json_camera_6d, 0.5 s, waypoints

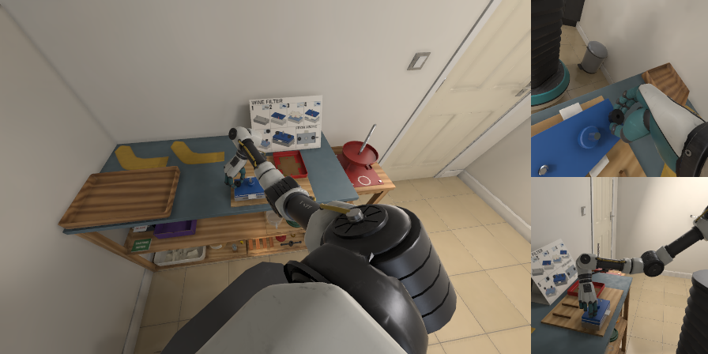R -130 27 819, 1 64 77, -78 48 -40, 23, tips 16 28 124, 24 66 125, 6 65 125, -10 40 61, -21 40 55. Base. Head -41 50. Camera 1539, 0 -64 -77
{"arm": {"position": [-0.130, 0.027, 0.819], "rotation": [0.625, 0.597, -0.503, -0.780, 0.483, -0.397], "gripper": 0.023, "thumb": [0.016, 0.028, 0.124], "index": [0.024, 0.066, 0.125], "middle": [0.006, 0.065, 0.125], "ring": [-0.010, 0.040, 0.061], "little": [-0.021, 0.040, 0.055]}, "base": [0.000, 0.000, 0.000], "head": [-0.711, 0.868]}

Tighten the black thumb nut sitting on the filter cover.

{"arm": {"position": [-0.130, 0.029, 0.819], "rotation": [-0.383, 0.709, -0.592, -0.924, -0.292, 0.248], "gripper": 0.008, "thumb": [0.017, 0.049, 0.117], "index": [0.022, 0.056, 0.122], "middle": [0.006, 0.055, 0.121], "ring": [-0.010, 0.041, 0.057], "little": [-0.021, 0.041, 0.051]}, "base": [0.000, 0.000, 0.000], "head": [-0.710, 0.868]}
